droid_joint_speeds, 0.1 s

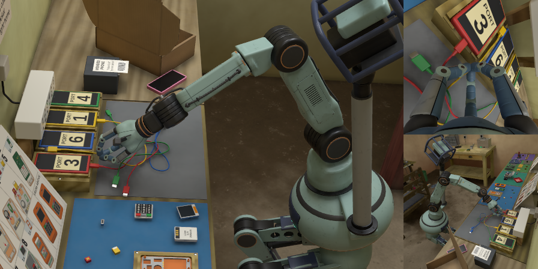R joints -17 13 96 -55 23 127, 659 114 51, 71 -8 -70, 25 -90 36, 0, tips 0 -7 145, 6 3 145, -8 5 145. Torso joints 20. Base. Camera 556 1529 1227, -9 -79 -61, -99 5 9

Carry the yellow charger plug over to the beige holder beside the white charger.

[0.01, -0.02, -0.12, 0.17, 0.06, -0.21, 1.00, 0.000, -0.012, 0.011, 0.000, 0.000, 0.000, -0.012, 0.004, 0.011, 0.000, 0.000, 0.000, 0.00]
